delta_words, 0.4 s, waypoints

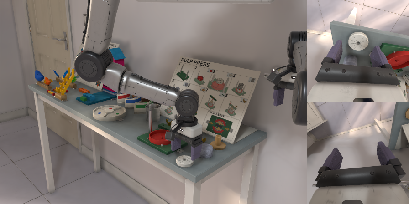R 411 301 797, 3 100 -2, -61 4 79, 94. L 110 499 883, 0 100 0, -68 0 73, 77. Base. Camera 549, 0 34 94, 100 0 0

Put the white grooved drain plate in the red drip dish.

R right 0 L down 35 away 3 tipaway 0 B500500500
